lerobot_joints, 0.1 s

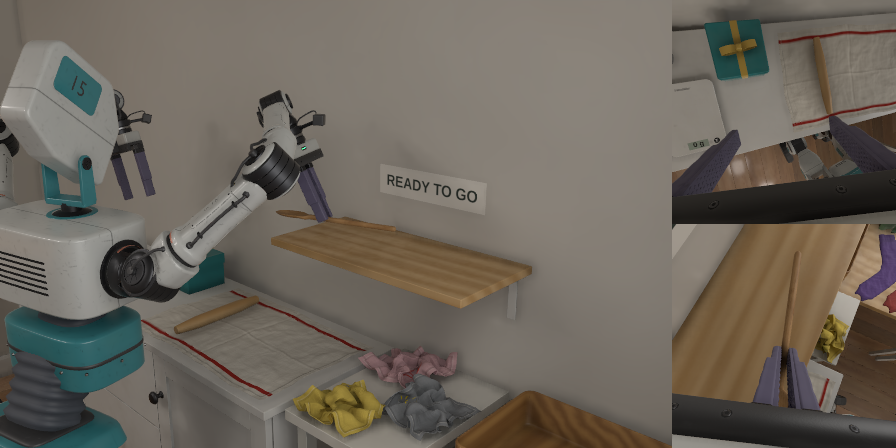R joints 152 43 -125 90 -73 113 117, 430 -387 412, 7 -42 -90, -100 -6 -5, 10. L joints 142 42 -127 76 -42 94 12, 484 260 369, 2 -27 -96, -26 -93 25, 128. Torso joints 300. Base. Camera -827 -1206 839, 81 51 -29, 53 -85 -1
{"right_j1.pos": 151.6, "right_j2.pos": 43.3, "right_j3.pos": -125.2, "right_j4.pos": 89.9, "right_j5.pos": -73.4, "right_j6.pos": 113.4, "right_j7.pos": 116.8, "right_grip.pos": 8, "left_j1.pos": 142.1, "left_j2.pos": 42.2, "left_j3.pos": -126.6, "left_j4.pos": 75.9, "left_j5.pos": -42.0, "left_j6.pos": 93.5, "left_j7.pos": 12.0, "left_grip.pos": 100, "t1.pos": 299.8, "forward.pos": 0.0, "left.pos": 0.0, "turn_left.pos": 0.0}

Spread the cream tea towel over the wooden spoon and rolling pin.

{"right_j1.pos": 150.4, "right_j2.pos": 38.7, "right_j3.pos": -121.6, "right_j4.pos": 92.0, "right_j5.pos": -69.2, "right_j6.pos": 111.7, "right_j7.pos": 119.1, "right_grip.pos": 0, "left_j1.pos": 142.0, "left_j2.pos": 42.2, "left_j3.pos": -126.6, "left_j4.pos": 76.0, "left_j5.pos": -42.1, "left_j6.pos": 93.4, "left_j7.pos": 12.0, "left_grip.pos": 100, "t1.pos": 301.0, "forward.pos": -0.1, "left.pos": 0.1, "turn_left.pos": 0.0}
